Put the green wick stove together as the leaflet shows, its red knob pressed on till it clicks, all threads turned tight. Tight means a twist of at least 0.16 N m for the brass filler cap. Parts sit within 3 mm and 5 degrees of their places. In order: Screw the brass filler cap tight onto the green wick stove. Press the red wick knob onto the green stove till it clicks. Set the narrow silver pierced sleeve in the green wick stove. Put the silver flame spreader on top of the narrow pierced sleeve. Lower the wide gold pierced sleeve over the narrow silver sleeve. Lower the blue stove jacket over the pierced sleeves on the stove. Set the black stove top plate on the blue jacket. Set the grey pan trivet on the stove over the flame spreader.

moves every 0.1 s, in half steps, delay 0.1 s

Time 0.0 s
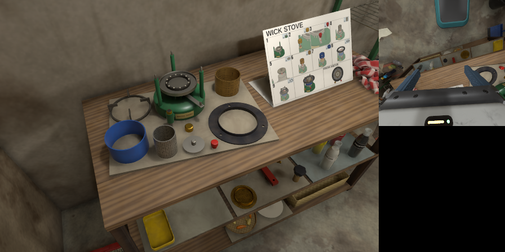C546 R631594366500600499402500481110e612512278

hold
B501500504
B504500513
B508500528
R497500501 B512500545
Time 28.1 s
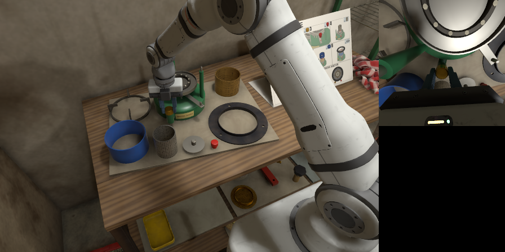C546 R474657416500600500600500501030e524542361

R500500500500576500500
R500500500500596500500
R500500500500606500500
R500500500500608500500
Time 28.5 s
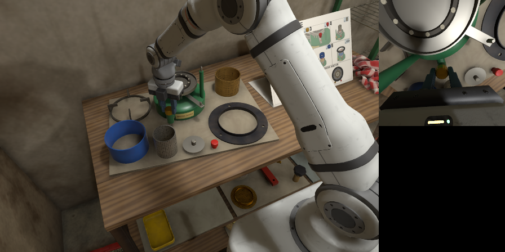C546 R474657416501600499585499448030e523542361

R500500500500606500500
R500500500502608501500
R500500500502608501500
R500500500500606500500
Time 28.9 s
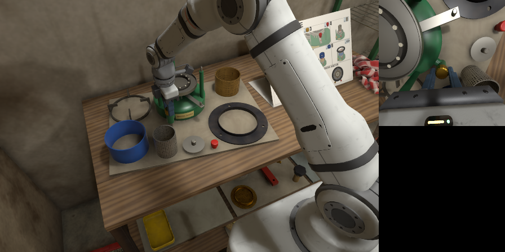C546 R474658416501600500527500404030e523542361

R500500500500596500500
R500500500502582501500
R500500500502560501500
R500500500500542500500
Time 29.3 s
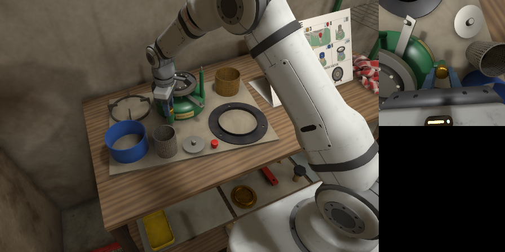C546 R474658416501600500465500406030e523542361

R500498500500532500500
R500498500500530500500
R500498500500530500500
R500498500502530501500
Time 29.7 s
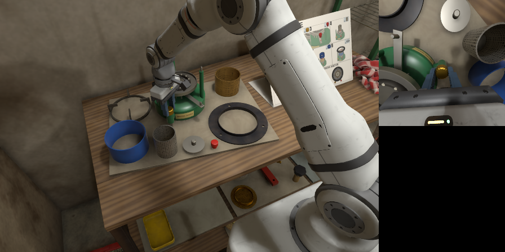C546 R474658416501600500447500415030e523542361

R500498500502524501500
R500498500500518500500
R500500500500498500500
hold
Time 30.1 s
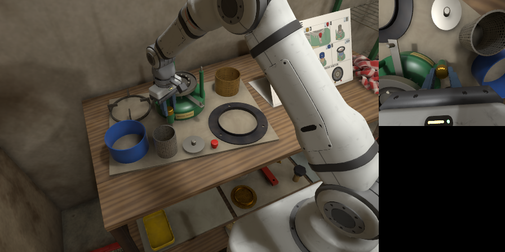C546 R474658416501600500433500426030e523542361

hold
hold
hold
R500500500500506500500
R500500500500514500500
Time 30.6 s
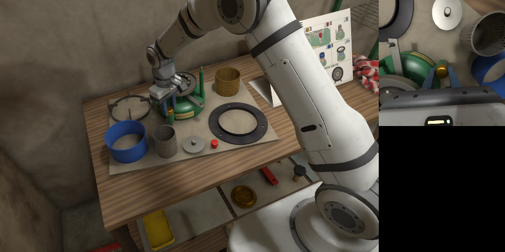C546 R474658416500600500435500424030e523542361

R500500500500520500500
R501500498500520500500
hold
R501500498500506500500
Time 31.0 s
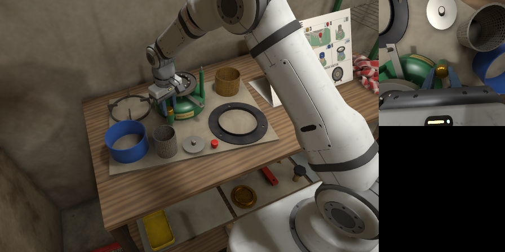C546 R474658416500600500427500432030e523542361

hold
hold
R501500498500502500511
hold
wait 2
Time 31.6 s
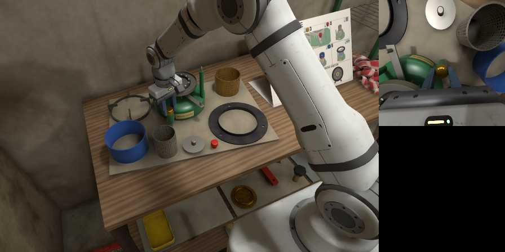C546 R474658416500600500426500432037e523542361

R500496500
R500486500
R501474498
R504458498500498500500
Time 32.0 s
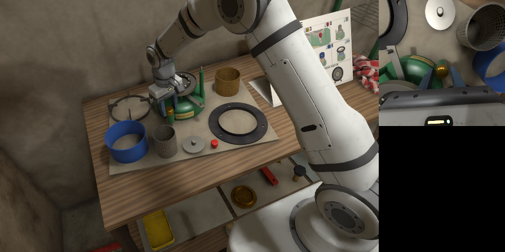C546 R474656416500600500426500433041e524541360

R510452493500494500500
R525464483500484500500
R539486471500474500500
R550506465500466500500
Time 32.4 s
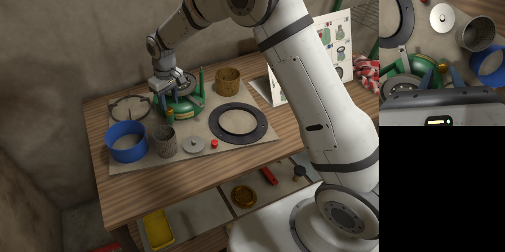C546 R477649413500600500431500427041e529535356

R556516461500462500500
R557520460498462499500
R557520460500462497500
R557520460501462498500
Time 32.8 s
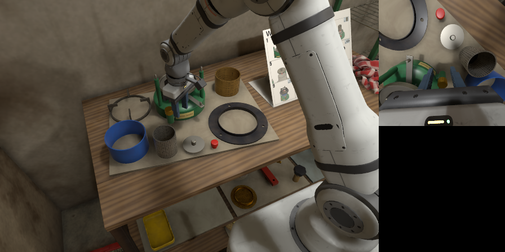C546 R488652406500600500452500412041e534530352

R558520458500460500500
R558520458500462500500
R557520460500462500500
R556520461500462500500
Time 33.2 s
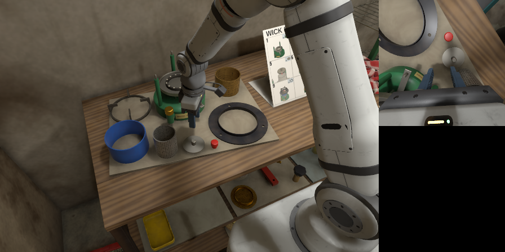C546 R500656397500600500478500403041e539526349

R557520460500462500500
R553518462501464498500
R546518467501468498500
R529518477498480499500
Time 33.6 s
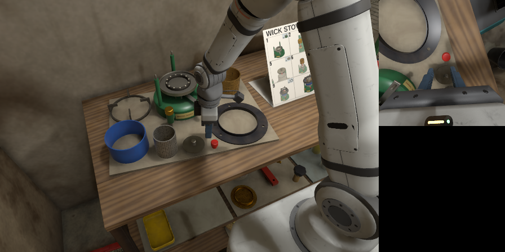C546 R511660390500600501504501400041e543524347

R514518491498490499500
R504512498
hold
hold
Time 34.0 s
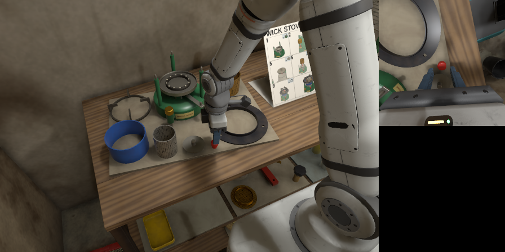C546 R514663388500600500511500401041e542524348

R500510500
R500520500
R500534500500502500500
R500540500
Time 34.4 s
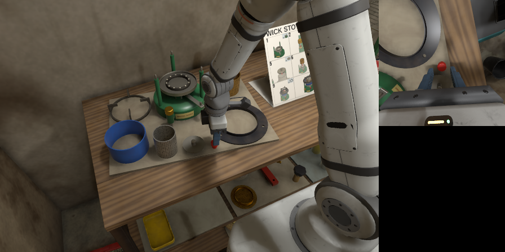C546 R514665388500600500511500401041e541526350

R500538500
R500528500
hold
R500504500
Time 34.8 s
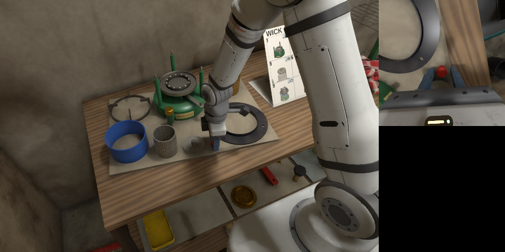C546 R514672388500600500510500400041e538530354

hold
R500500500500500500460
hold
hold
hold
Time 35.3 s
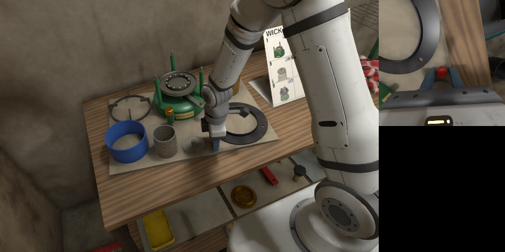C546 R514672388500600500510500400027e538530354

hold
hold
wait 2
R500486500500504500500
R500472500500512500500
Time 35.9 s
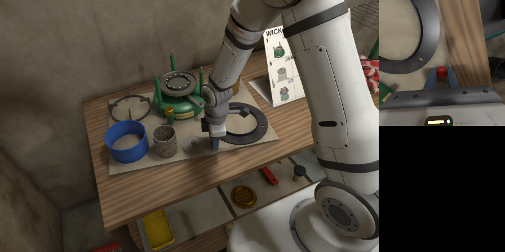C546 R514672388500600500509500400024e538529354

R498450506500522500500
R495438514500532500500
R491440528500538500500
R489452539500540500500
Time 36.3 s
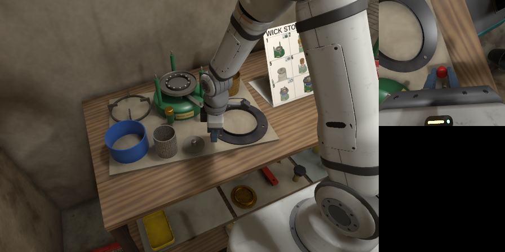C546 R513661390500600500489500401025e543524348

R486462549500542500500
R483468554500542500500
R481470556500542500500
R481472556500540500500
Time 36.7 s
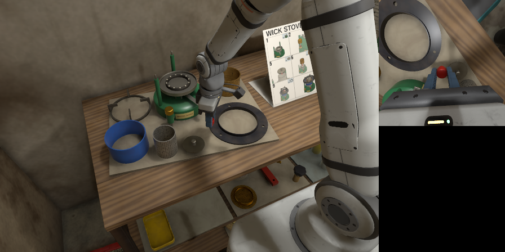C546 R510654401501600500461500408024e543525350

R484472555500540500500
R484472555500542500500
R483470554500542500500
R483472554500540500500
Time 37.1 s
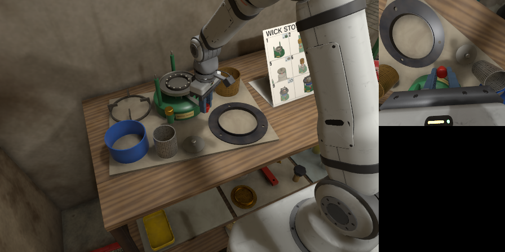C546 R506648412501600500436500423024e543527353

R484472553500538500500
R486478547500534500500
R490492530500524500500
R495506514
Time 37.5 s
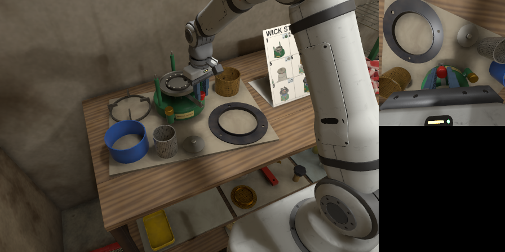C546 R503644421501600499420500440024e542530357

R499508504500504500500
hold
R500500500
hold
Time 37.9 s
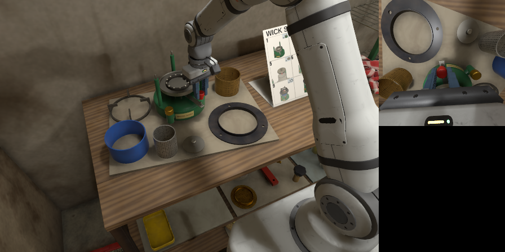C546 R503645422501600499419500442024e541531358

hold
R500508500
R498516499502500501500
R498522499
R500522500
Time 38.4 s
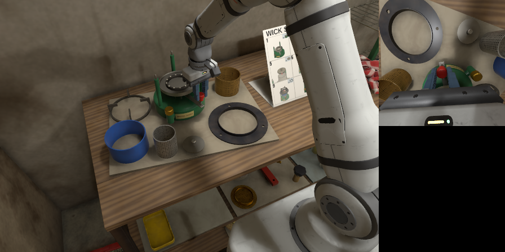C546 R503648422501600500419500442024e540531359

R500522500
R500520500
R500520500
R500520500
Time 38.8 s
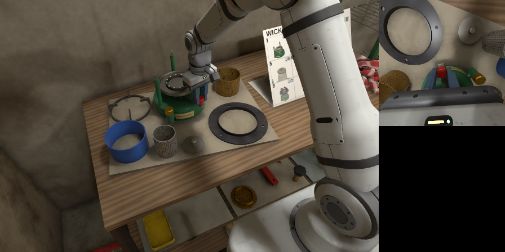C546 R503652422501600500419500442024e540533360

R500520500
R500524500
R500530500
R500536500
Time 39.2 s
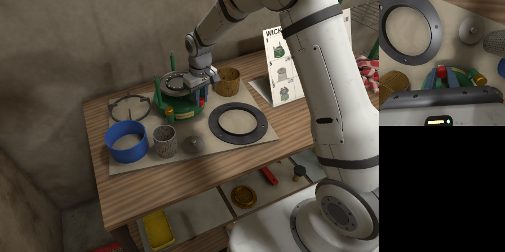C546 R503653422500600501419500442024e539534361

hold
hold
R500526500
R500516500
R500506500
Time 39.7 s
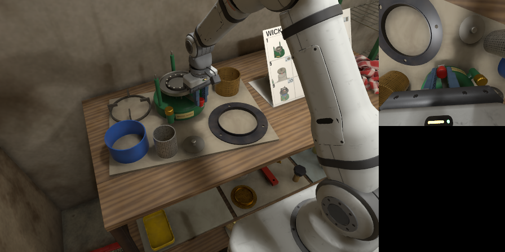C546 R503653422500600501419500442024e539534361

R500498500
R500496500
hold
hold
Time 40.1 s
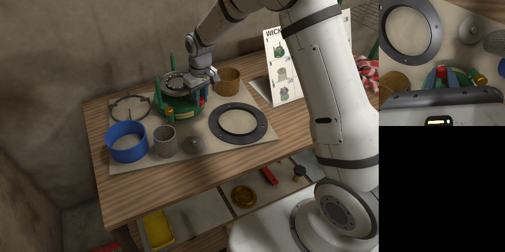C546 R503653422500600500419500442024e539533361

R500496500498500499511
hold
hold
hold
R501494498
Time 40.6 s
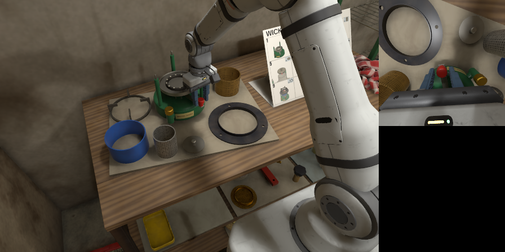C546 R503653422501600500419500442035e539533361

R501484498
R498468496
R495452494
R484452481500498500540
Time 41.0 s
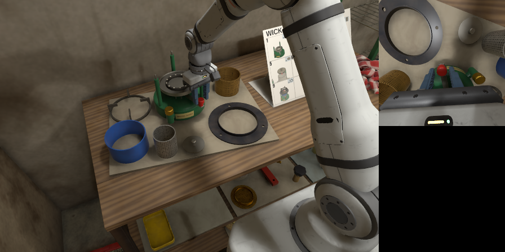C546 R503648422501600500419500442035e541531358

R470468463500496500540
R453488443500494500540
R439502428500494500540
R434506421502494501538
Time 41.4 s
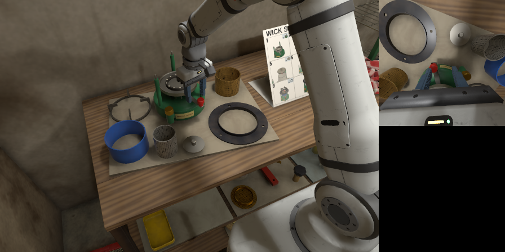C546 R497643415501600500420501440054e540528353

R430508419500494503500
R430506419499494502500
R430508419499494502500
R437508427500494500500
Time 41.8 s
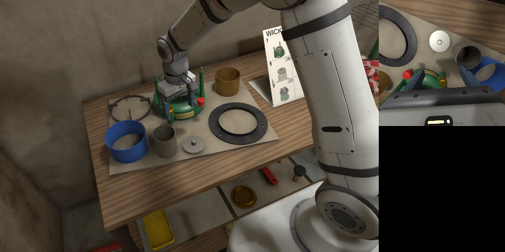C546 R482644397500600500423500436092e532527344

R451506439500494500500
R466508458
R484514478499498502500
R493514492
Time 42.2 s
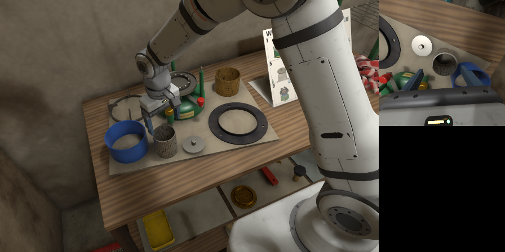C546 R473646386501600501425501434092e528527341

hold
hold
hold
R502508501
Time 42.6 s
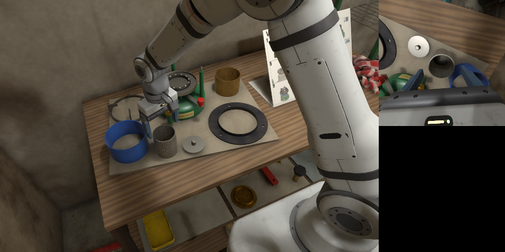C546 R472647385500600500425500433092e528528341

R502518501
R500530500
R500538500
R500542500
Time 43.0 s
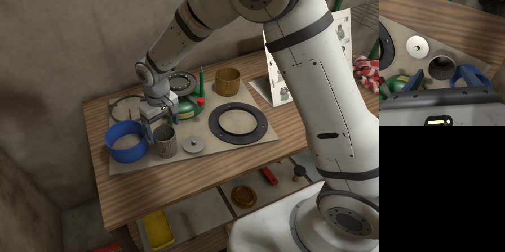C546 R472653385500600500425500434092e526530343

R500540500
R500532500
R500524500
hold
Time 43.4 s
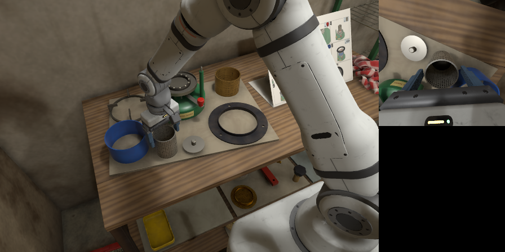C546 R472660386500600500425500434092e523533345

R500504500
hold
R500500500500500500460
R500500500500500500460
R500500500500500500460
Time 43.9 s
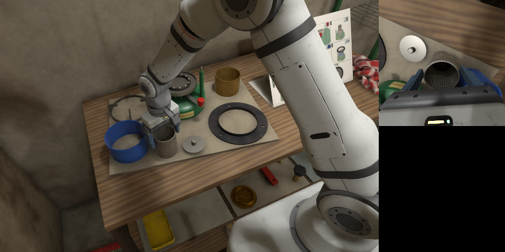C546 R472660386500600500425500434086e522533346

R500498500500500500460
R500498500500500500460
R500498500500500500490
R500500500500500500490
R500500500500500500490
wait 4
R500486500
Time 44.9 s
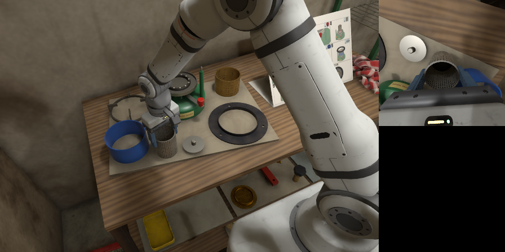C546 R472660386500600500425500434075e522533346

R500468500
R502438501
R503414502
R503396512
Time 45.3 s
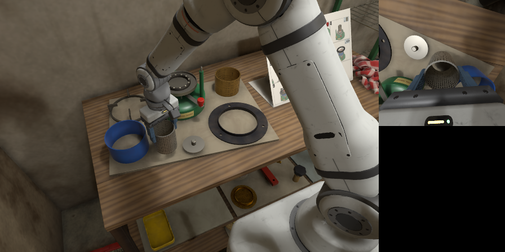C546 R472649386500600500425500434075e527528342

R505392526
R507398548
R509408566
R513424584
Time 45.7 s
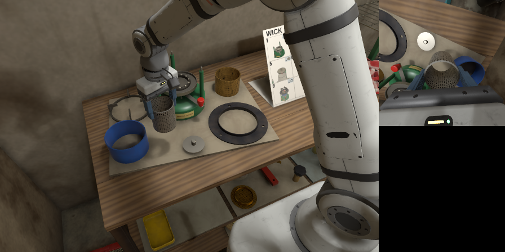C546 R474629395500600500425500433075e534524340

R516440596
R517452605
R515460608
R514462609
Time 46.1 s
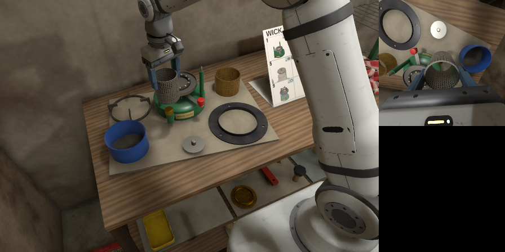C546 R477618415500600500425500433075e535528349

R517462609
R518466610501500498500
R518474607
R514498592
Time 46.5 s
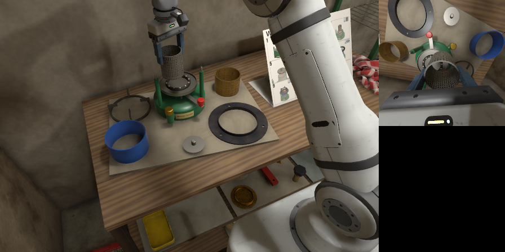C546 R480611437500600500425500433075e533537362

R509524572
R505554541
R503570517
R502564501
